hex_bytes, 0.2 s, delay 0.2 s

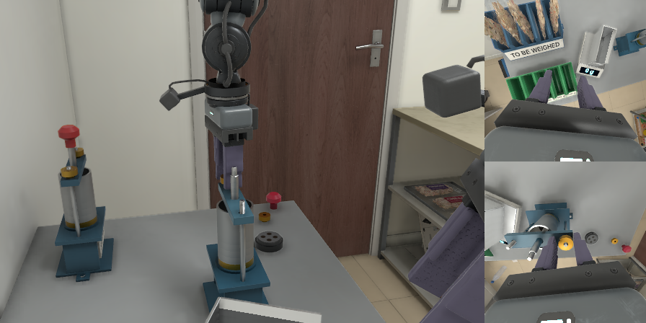R -25 287 701, 0 100 0, -34 0 94, 33. L 141 212 280, -44 89 10, 22 0 98, 50. Camera 496, 0 35 94, 100 1 0

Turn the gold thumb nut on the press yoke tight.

8087FA8037FF8013F9A4F80080080080080080076E
